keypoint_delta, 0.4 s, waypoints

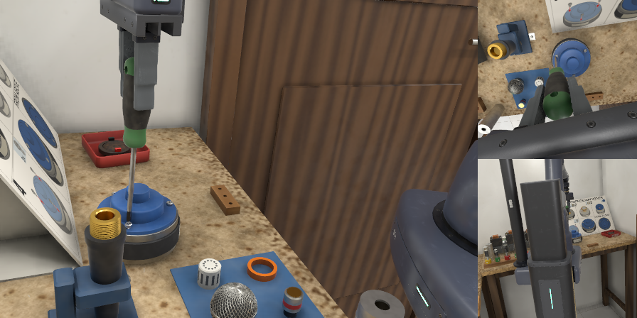R -95 165 499, 0 100 0, -52 0 85, 31. Camera 392, 5 42 90, 99 -11 0

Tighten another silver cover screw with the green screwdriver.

R493500503514500538485500459
